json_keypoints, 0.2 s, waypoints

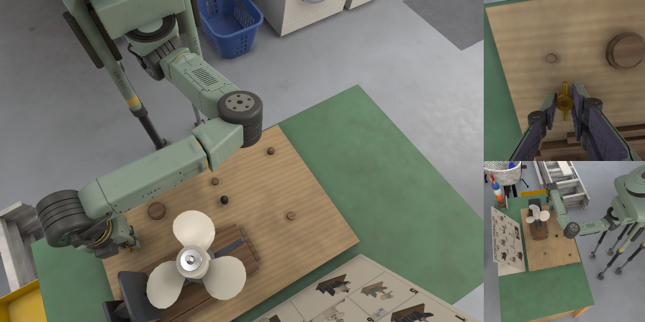R 628 -296 54, 0 0 -100, 18 98 0, 20. Base. Camera 863 -102 736, -37 20 -91, 51 86 -2
{"arm": {"points": [628.0, -296.5, 174.0, 624.6, -316.1, 54.0, 631.7, -276.8, 54.0]}, "base": [0.0, 0.0, 0.000]}

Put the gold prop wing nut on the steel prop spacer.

{"arm": {"points": [635.1, -282.4, 212.9, 636.0, -293.8, 93.0, 635.4, -272.0, 92.9]}, "base": [0.0, 0.1, 0.000]}
